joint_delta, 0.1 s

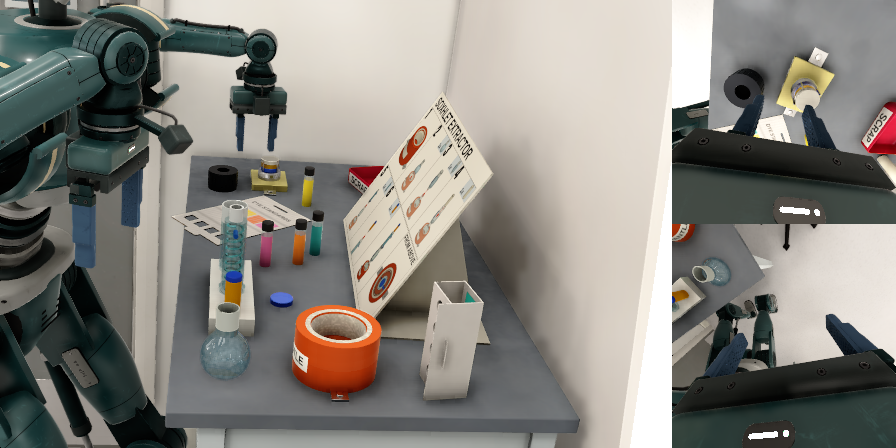R joints 122 83 -86 138 -60 110 -120, 249 -302 1108, -1 -1 -100, 0 -100 1, 110. L joints 96 125 -97 113 87 -89 105, 182 574 941, 1 -1 -100, 90 45 0, 54. Torso joints 398. Base. Camera 639 -1169 1539, -14 91 -39, 98 19 10

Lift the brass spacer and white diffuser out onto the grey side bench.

R504497503497506504502500 L498450506448503498432500 T497 B500500500
